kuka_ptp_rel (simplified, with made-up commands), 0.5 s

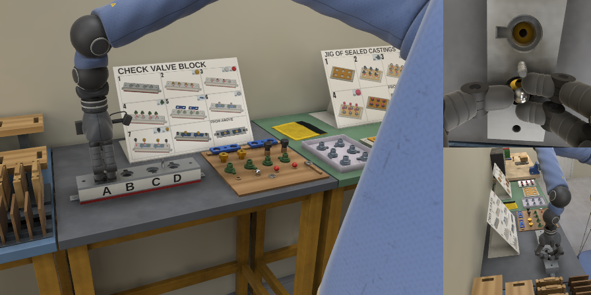R joints 111 1 -119 84 -63 23 16, 801 144 51, 0 0 -100, -92 38 0, 3, tips 0 -14 159, 15 13 160, -15 9 160. Torso joints 639. Camera -52 579 520, 65 -65 -39, -71 -70 0

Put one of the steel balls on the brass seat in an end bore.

GRIP(15.9)
SET_thumb({thumb_x 0.0, thumb_y -8.3, thumb_z 1.1})
SET_index({index_x 0.0, index_y 7.6, index_z 0.3})
SET_middle({middle_x 0.0, middle_y 9.6, middle_z 0.0})
